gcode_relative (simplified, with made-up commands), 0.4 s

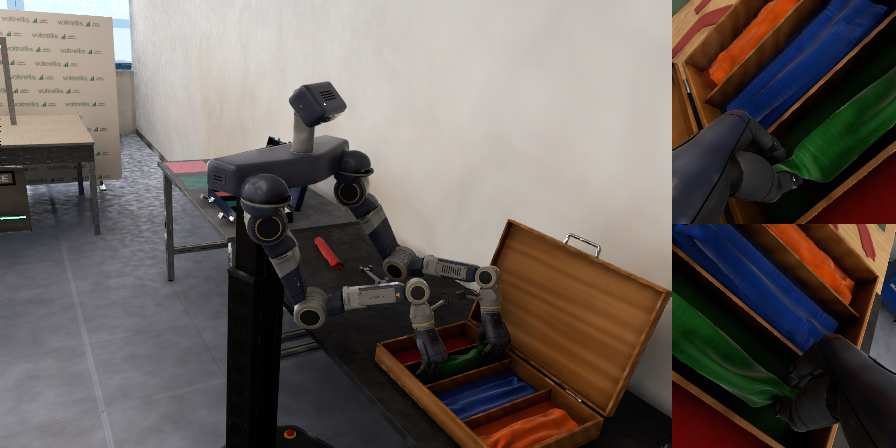R 492 36 900, -18 11 -98, 91 -37 -21, 1, tips 11 35 125, 21 50 125, 4 52 126, -12 47 122, -27 49 109. L 587 213 900, -19 9 -98, -79 58 21, 0, tips 20 -36 126, 21 -52 126, 3 -48 125, -12 -47 122, -27 -48 109. Base. Camera 919 -1212 1799, -49 80 -35, 83 55 8

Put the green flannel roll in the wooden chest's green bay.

T1 G91 G1 X3.7 Y-2.9 Z-8.1 A-2.4 B-5.2 C0.0 S0.0
T2 G91 G1 X4.1 Y-2.5 Z-7.4 A-2.8 B-5.3 C0.4 S0.0
